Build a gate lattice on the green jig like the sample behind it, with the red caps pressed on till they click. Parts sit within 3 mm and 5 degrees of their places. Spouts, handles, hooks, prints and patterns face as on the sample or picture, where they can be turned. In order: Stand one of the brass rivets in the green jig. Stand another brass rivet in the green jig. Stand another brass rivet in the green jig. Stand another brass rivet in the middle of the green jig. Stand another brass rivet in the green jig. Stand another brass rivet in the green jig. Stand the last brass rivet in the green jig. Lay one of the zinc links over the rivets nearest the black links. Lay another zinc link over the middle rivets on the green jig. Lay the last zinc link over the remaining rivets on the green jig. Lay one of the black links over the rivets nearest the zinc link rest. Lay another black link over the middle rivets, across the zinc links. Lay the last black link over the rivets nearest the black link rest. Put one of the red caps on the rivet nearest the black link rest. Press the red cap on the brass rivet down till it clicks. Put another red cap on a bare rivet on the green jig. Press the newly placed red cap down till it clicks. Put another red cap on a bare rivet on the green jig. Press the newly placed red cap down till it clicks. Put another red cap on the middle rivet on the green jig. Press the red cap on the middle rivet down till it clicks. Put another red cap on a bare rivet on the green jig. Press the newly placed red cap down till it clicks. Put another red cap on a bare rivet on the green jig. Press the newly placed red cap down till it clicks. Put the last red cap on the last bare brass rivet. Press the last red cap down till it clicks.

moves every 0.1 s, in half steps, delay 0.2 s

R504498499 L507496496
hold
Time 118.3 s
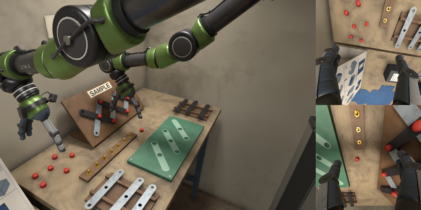C528 R471623464500600500408500539126t500425646i512574647m488574647e530537438 L418603380500600500592500460126t500575645i512426647m488426647e475516349

hold
hold
R503496497
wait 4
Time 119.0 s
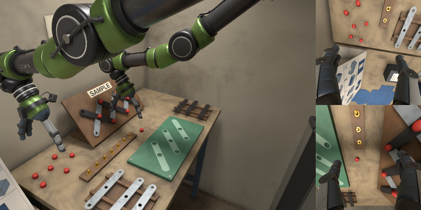C528 R471623463500600500408500539126t500425646i512574647m488574647e530537438 L418603380500600500592500460126t500575645i512426647m488426647e474516349

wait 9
Rt500501500i500499500m500499500 Lt500499500i500501500m500501500
R504500499501502504500t500509500i500491500m500491500 L510498498500496500500t500491500i500509500m500509500
R504502499503506506500t500512500i500488500m500488500 L513500501500490500500t500488500i500512500m500512500
R507506498506510511500t500511499i500489499m500489499 L518506507499478501500t500489500i500511500m500511500
R510506498506518517500t500510499i500490499m500490499 L524512512500466503500t500489500i500511500m500511500
R517506497507528521500t500511500i500489500m500489500 L533522518500450503500t500489500i500511500m500511500
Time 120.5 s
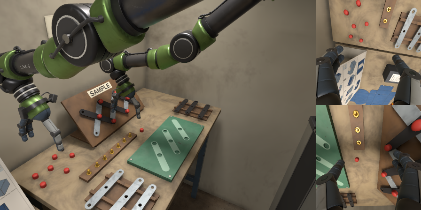C528 R471624464498600501409497541108t500437646i512562647m488562647e532539438 L419603381500600500593500464109t500564646i512438647m488438647e475517349

R524502495507540524500t500512500i500488500m500488500 L540530522501436504500t500489500i500511500m500511500
R535498492506554523500t500512500i500488500m500488500 L548538528501422504500t500489500i500511500m500511500
R547494492503566520500t500512500i500488500m500488500 L558544532500412503500t500489500i500511500m500511500
R555490492496578513500t500512500i500488500m500488500 L567546534500404503500t500489500i500511500m500511500
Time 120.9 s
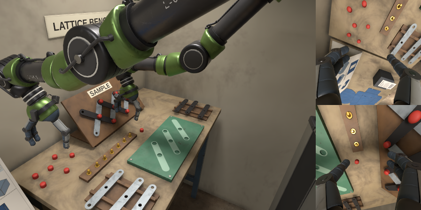C528 R473625463487599507419485557081t500450645i512548647m488548647e544549434 L423608384498600499600502494083t500550646i512451647m488451647e481527346

R561490495490586504500t500512500i500488500m500488500 L571548536500398503500t500489500i500511500m500511500
R565492499484594496500t500512500i500488500m500488500 L575548537501392501500t500489500i500512500m500512500
R567494503483600489500t500512500i500488500m500488500 L578548537501390501500t500488500i500512500m500512500
R569496506480604486500t500505499i500496499m500496499 L580548539501388499500t500488500i500512500m500512500
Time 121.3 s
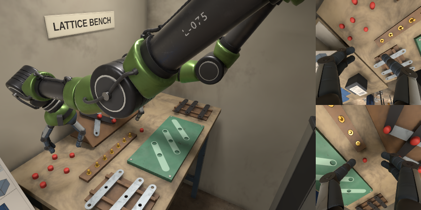C528 R482623463486599510452485586052t500465646i512534647m488534647e557556431 L433616390496600497589504545056t500537646i512464647m488464647e494541341

R572498509483606486500t500519495i500486497m500486497 L578546537501390499500t500487500i500513500m500513500
R577500510486606489500t500503500i500498500m500498500 L573542537503398497500t500487500i500513500m500513500
R578500512489608492500t500516495i500487497m500487497 L566536533504408499500t500494498i500505499m500505499
R581500514491608494500t500494502i500502501m500502501 L556528529507424498500t500481492i500515495m500515495
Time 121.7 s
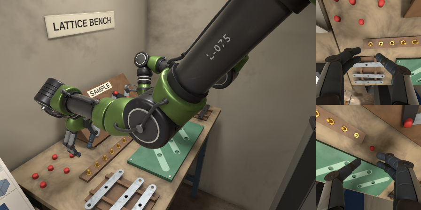C528 R492623464497600505505495600026t500480643i512523645m488523645e566559430 L445623396498600496549504587026t500522646i512479647m488479647e509552336

R582498516494610497500 L544522523507438498500t500494499i500504499m500504499
R585498516499610499500i500506502m500506502 L531514517506456500500t500483493i500514495m500514495
R587496517500612500500 L520510511503470500500t500506504i500497502m500497502
R589496520500612500500 L511504506
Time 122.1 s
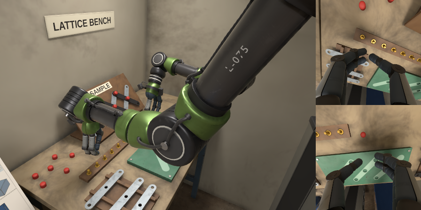C528 R505623467502600501559498581032t500475645i512524646m488524646e579563423 L452627401500600499514501599002t500508642i512489644m488489644e518557333

R592496523500612500500
R594496524500610500500
R594496524500608500500 Lt500502500
R589494523501598501500
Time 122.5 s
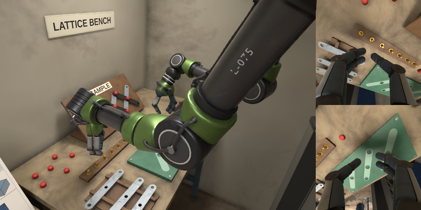C528 R519623471502600500594498533034t500474645i512525646m488525646e591564411 L454628401500600499507501600013t500515646i512486646m488486646e520558332

R581494520503588500500
R570494517504574501500
R557496513503560500500
R541496509501542501500
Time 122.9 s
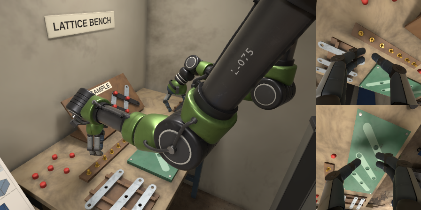C528 R532622474502600499599498483034t500474645i512525646m488525646e598563401 L454628401500600499507501600014t500516645i512485646m488485646e520557332

R528496505501528501500
R517498503501516501500
R510498501
hold
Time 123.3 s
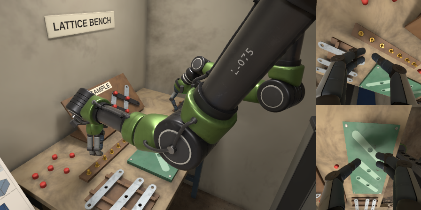C528 R537622476500600499593499464034t500474645i512525646m488525646e600562397 L454628401500600499507501600014t500516645i512485646m488485646e520557332

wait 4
R503498497 L503498497
hold
hold
L503498497
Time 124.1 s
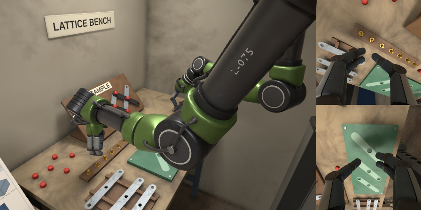C528 R538622476500600500593500463034t500474645i512525646m488525646e601562397 L454628401500600499507501600014t500516645i512485646m488485646e520558332

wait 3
B500497499
B499487497
B497474493
B496461490
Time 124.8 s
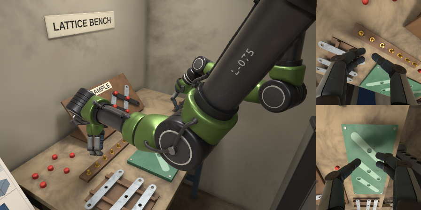C528 R538622476500600500593500463034t500474645i512525646m488525646e602562398 L454628402500600499507501600014t500516645i512485646m488485646e521558334

B495451487
B495444486
B494442486
B495445486
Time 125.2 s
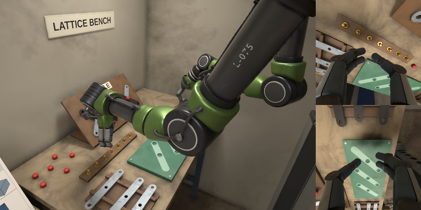C528 R550622492500600500592500460034t500474645i512525646m488525646e612562414 L464628421500600499510501599014t500516645i512485646m488485646e530558353

B495452487
B496462490
R496496489501500498500 B497474493
B499487497
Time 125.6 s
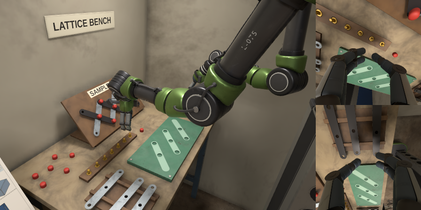C528 R567622514500600499590500456034t500474645i512525646m488525646e625562431 L478628446500600499514501599014t500516645i512485646m488485646e540558373

R498496493
hold
hold
hold
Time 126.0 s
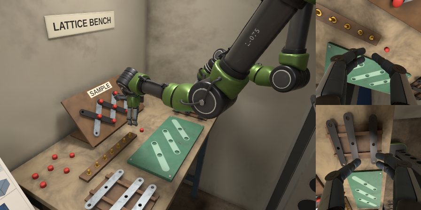C528 R570622518501600500590499456034t500474645i512525646m488525646e627562434 L481628450500600499515501599014t500516645i512485646m488485646e541558376

hold
hold
hold
hold
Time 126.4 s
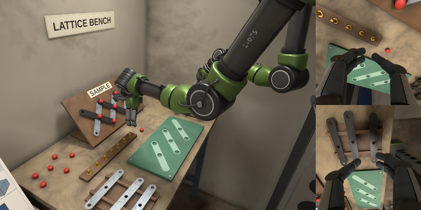C528 R570622518501600500590499456034t500474645i512525646m488525646e627562434 L480628450500600499515501599014t500516645i512485646m488485646e541558376

hold
E501500
E514495
E541486
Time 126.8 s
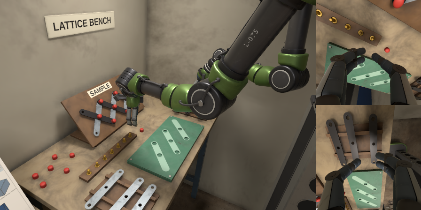C528 R570622518501600500590499456034t500474645i512525646m488525646e627562434 L481628450500600499515501599014t500516645i512485646m488485646e541558376

E570477
E585472
E577475
hold
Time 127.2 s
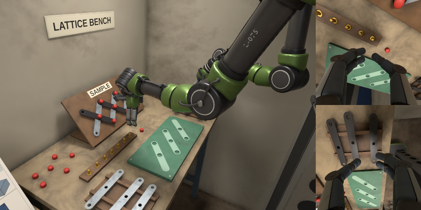C528 R570622518501600500590499456034t500474645i512525646m488525646e627562434 L481628450500600499515501599014t500516645i512485646m488485646e541558376

hold
hold
hold
hold
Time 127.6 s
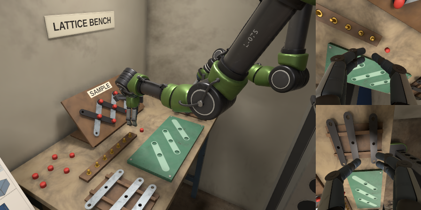C528 R570622518501600500590499456034t500474645i512525646m488525646e627562434 L481628450500600499515501599014t500516645i512485646m488485646e541558376

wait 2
L498506501500494500500
L496518505500488500500
L490536512500476500500
L487554518501468502500
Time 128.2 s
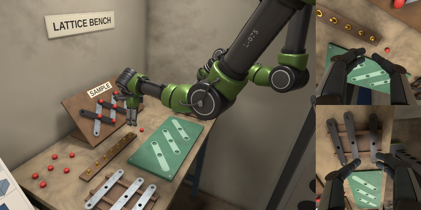C528 R570622518501600500590499456034t500474645i512525646m488525646e627562434 L480628451500600499514501599014t500516645i512485646m488485646e541557376

L487564518503464501500
L489564517503466501500
L490550512503476501500
L495534507501486502500
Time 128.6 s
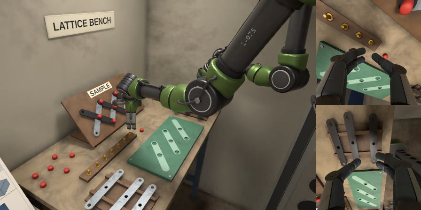C528 R570622518501600500590499456034t500474645i512525646m488525646e627562434 L478636453500600499498501600014t500516645i512485646m488485646e539556379

hold
hold
hold
hold
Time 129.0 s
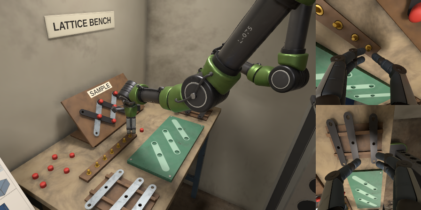C528 R570622518501600500590499456034t500474645i512525646m488525646e627562434 L477642455500600500489500599014t500516645i512485646m488485646e537555381

L503504496
L501510497
L501520497
L501526497t500496500i500504500m500503500
L501524497m500504500
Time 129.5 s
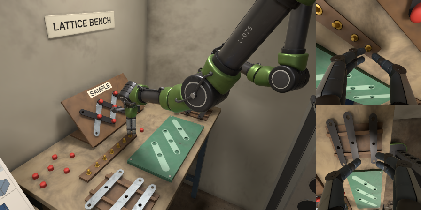C528 R570622518501600500590499456034t500474645i512525646m488525646e627562434 L477643455500600500489500599014t500516645i512485646m488485646e537555382

L501520497t500495500i500504500m500504500
Lt500495500i500505500m500504500
Lt500495500m500504500
Lt500501500i500499500m500505500
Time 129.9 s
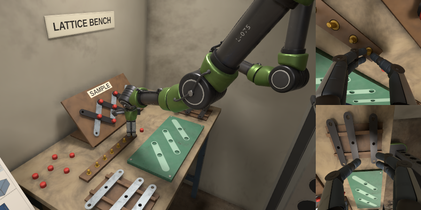C528 R570622518501600500590499456034t500474645i512525646m488525646e627562434 L477647455500600500489500599006t500512645i512489646m488489646e536554383

Li500499500m500505500
L504498498t500498499i500502499m500500499
L502492499t500493498i500505499m500501499
L504480498t500490497i500508498m500503498
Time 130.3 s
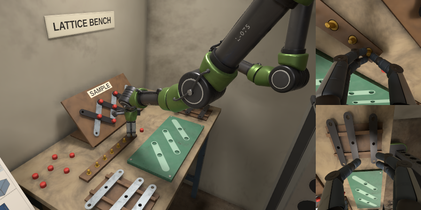C528 R570622518501600500590499456034t500474645i512525646m488525646e627562434 L477647455500600500489500599003t500512645i512489647m488494647e536554383

L507468501t500490496i500510497m500505498
L524460503500502500500i500511495
L544456511500506500500t500493497i500512495m500503499
L576466519499510498500
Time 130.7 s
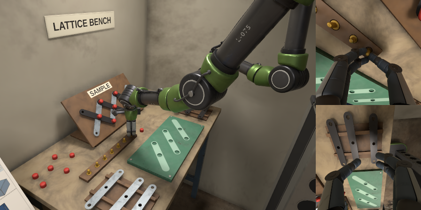C528 R570622518501600500590499456034t500474645i512525646m488525646e627562434 L478644455500600500489500599000t500507645i512488648m488496645e538555381

L602474528499514498500
L623486533500516500500
L636494535500516500500
L641498537502518499500
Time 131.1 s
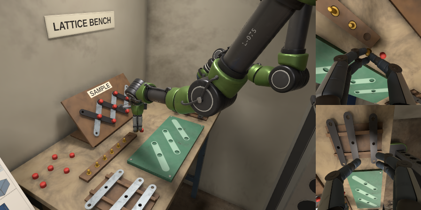C528 R570622518501600500590499456034t500474645i512525646m488525646e627562434 L489639458500600500495500600000t500507645i512489647m488497644e546558378

L641498537502518499500
L642498538502518499500
L641500537500518500500
L636502535499518498500
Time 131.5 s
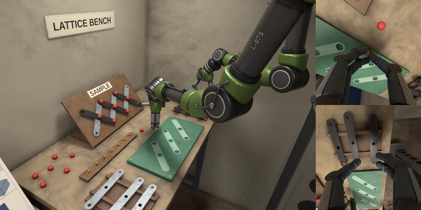C528 R570622518501600500590499456034t500474645i512525646m488525646e627562434 L510639464500600500504500600000t500507645i512489647m488497644e554561375

L628506533499516498500
L604510527501514497500
L578516520502510499500
L549516511
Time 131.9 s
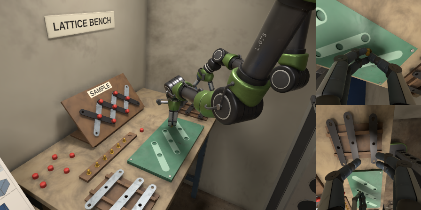C528 R570622518501600500590499456034t500474645i512525646m488525646e627562434 L531640470500600499513501599000t500507645i512489647m488497644e559561375

L525514505
L511510499t500494497i500513494
hold
hold
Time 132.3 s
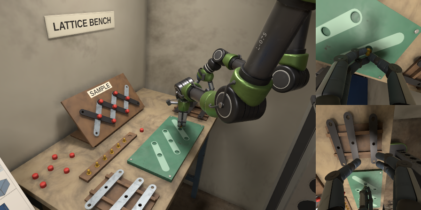C528 R570622518501600500590499456034t500474645i512525646m488525646e627562434 L539642472500600500517500599000t500507645i512489647m488497644e560561375

hold
L499502498
L499504498
L497510499
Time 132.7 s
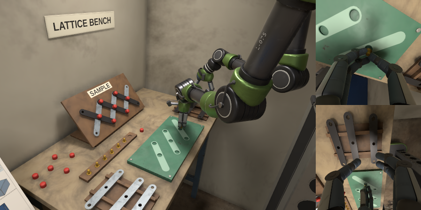C528 R570622518501600500590499456034t500474645i512525646m488525646e627562434 L539643472500600500517500599000t500508645i512489647m488497644e560561375

L497514499
L499516498
L499514498t500495498i500509496
L501510497t500498500i500503499m500501500
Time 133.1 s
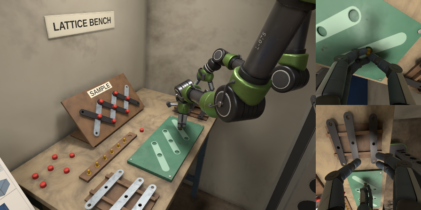C528 R570622518501600500590499456034t500474645i512525646m488525646e627562434 L539645472500600500517500599000t500508645i512489647m488497644e559561376

L501506497t500501500i500499500m500499500
Lt500502500i500498500m500497500
Lt500503500i500497500m500496500
L501494497t500504500i500496500m500495500
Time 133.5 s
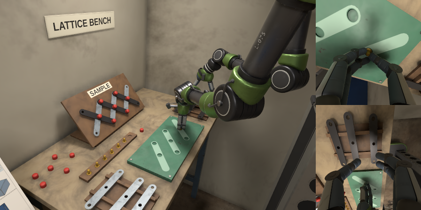C528 R570622518501600500590499456034t500474645i512525646m488525646e627562434 L539646472500600500517500599000t500510645i512488647m488497644e559561377

L498486496t500506500i500495500m500492501
L490472494t500504500i500497500m500492502
L476464488500498500500i500500499
L452464478500494500500m500496501
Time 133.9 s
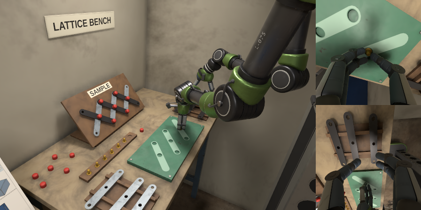C528 R570622518501600500590499456034t500474645i512525646m488525646e627562434 L538645472500600500517500599012t500515645i512484647m488489645e559561376

L426470466500492500500i500501500
L401480457500490500500
L384488450500488500500
L375494446498486501500
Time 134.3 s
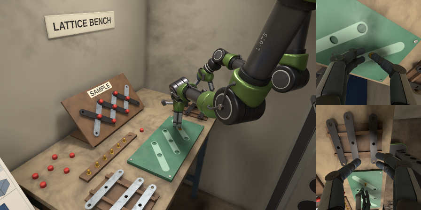C528 R570622518501600500590499456034t500474645i512525646m488525646e627562434 L529640468500600500513500599014t500516645i512484647m488485646e558561373

L371496443500486500500
L371498443498486501500
L371498443501486502500
L369498444499486503500
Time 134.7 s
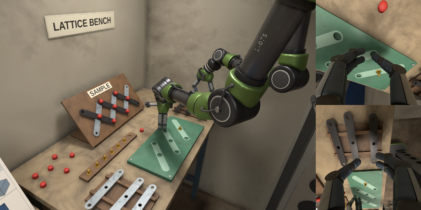C528 R570622518501600500590499456034t500474645i512525646m488525646e627562434 L509639460501600500506500600014t500516645i512485647m488485646e554561373

L369498444501486502500
L371500443498486501500
L379502446500486500500
L394506454498488501500
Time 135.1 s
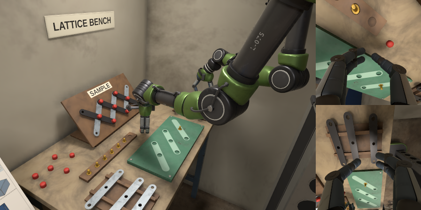C528 R570622518501600500590499456034t500474645i512525646m488525646e627562434 L489639452501600500499500600014t500516645i512485647m488485646e546559374

L417510462501490502500
L446512474
L469512484501496502500
L487510493
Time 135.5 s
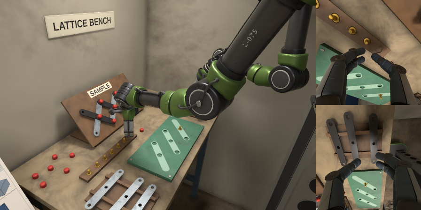C528 R570622518501600500590499456034t500474645i512525646m488525646e627562434 L474641445500600500493500600014t500516645i512485647m488485646e539557376

hold
hold
hold
hold
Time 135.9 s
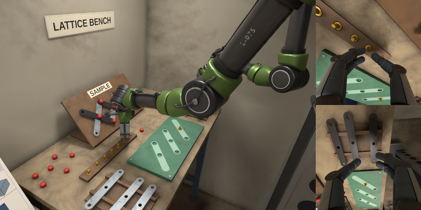C528 R570622518501600500590499456034t500474645i512525646m488525646e627562434 L472642445500600500492500600014t500516645i512485647m488485646e537556376

L502502499
L502508499
L502518499
L502524499498500501500t500497500i500504500m500503500
L502524499t500496500i500505500m500504500
L502520499t500496500i500505500m500504500
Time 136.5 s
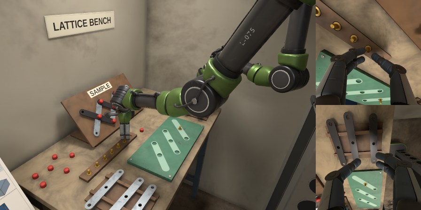C528 R570622518501600500590499456034t500474645i512525646m488525646e627562434 L472644445500600500492500600014t500516645i512485647m488485646e536556377

Lt500496500i500505500m500504500
Lt500496500i500506500m500504500
Lt500501500i500500499m500504500
Lt500501500i500500499m500505500
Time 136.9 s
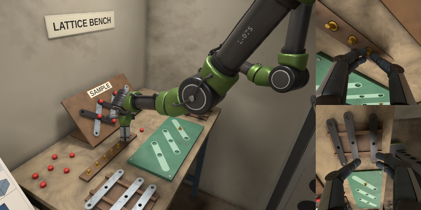C528 R570622518501600500590499456034t500474645i512525646m488525646e627562434 L472647445500600499492501600005t500511645i512489647m488490646e535555378

L501498497t500499500i500503499m500499500
L502492499t500494498i500506499m500501499
L502480499t500491497i500509498m500503498
L506468499t500490495i500510496m500506497
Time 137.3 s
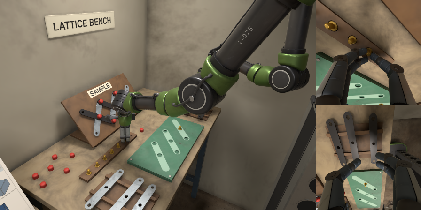C528 R570622518501600500590499456034t500474645i512525646m488525646e627562434 L472647445500600499492501600003t500511646i512490647m488493646e535555378

L523458501t500492496i500511495
L544456502500504500500t500493497i500512495
L575466506500508500500
L602476510500510500500
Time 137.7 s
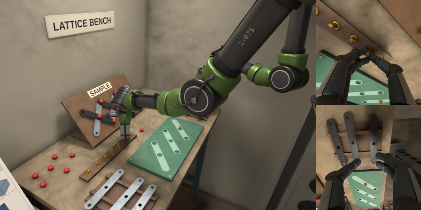C528 R570622518501600500590499456034t500474645i512525646m488525646e627562434 L473643445500600499492501600000t500508644i512490648m488497644e539557376

L624486512500512500500
L636492514500514500500
L642496513500516500500
L645498514502516499500
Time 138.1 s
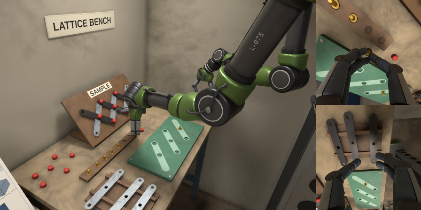C528 R570622518501600500590499456034t500474645i512525646m488525646e627562434 L489639447499600499497501600000t500508644i512490648m488497644e551561370

L644500513501516497500
L642500513501514497500
L642500513500514500500
L642500513500514500500t500494498i500513494
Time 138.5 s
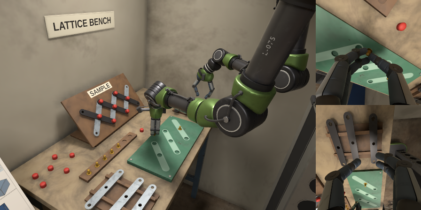C528 R570622518501600500590499456034t500474645i512525646m488525646e627562434 L511639449499600500506500600000t500508644i512490648m488497644e560563363

L638502514500514500500
L628504512502514499500
L604512509501512497500
L578516507
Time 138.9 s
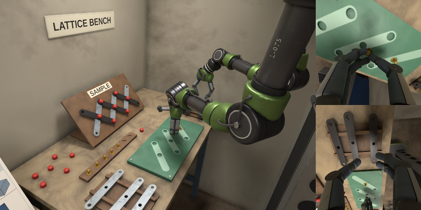C528 R570622518501600500590499456034t500474645i512525646m488525646e627562434 L532639452499600499513501599000t500509645i512490647m488497644e565564357

L547518504
L525516500
L511510499
hold
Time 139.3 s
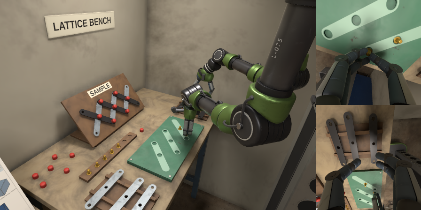C528 R570622518501600500590499456034t500474645i512525646m488525646e627562434 L544641453500600500517501598000t500509645i512490647m488498644e566564356

hold
hold
L499502498
L499506498
L498512496
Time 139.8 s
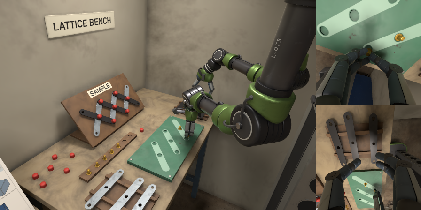C528 R570622518501600500590499456034t500474645i512525646m488525646e627562434 L545642453500600500518500598000t500509645i512490647m488498644e566564356

L498516496
L498516496
L498514496t500495498i500510496m500501500
L501510497t500498500i500503499
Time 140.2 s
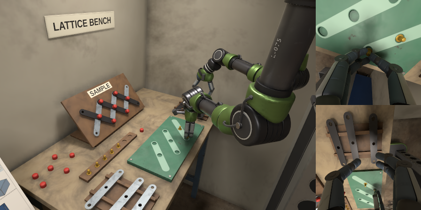C528 R570622518501600500590499456034t500474645i512525646m488525646e627562434 L545644453500600500518500598000t500509645i512490647m488498644e566564356

L501508497t500501500i500499500m500499500
Lt500502500i500498500m500497500
L501500497t500503500i500497500m500496500
L501494497t500504500i500495500m500495500
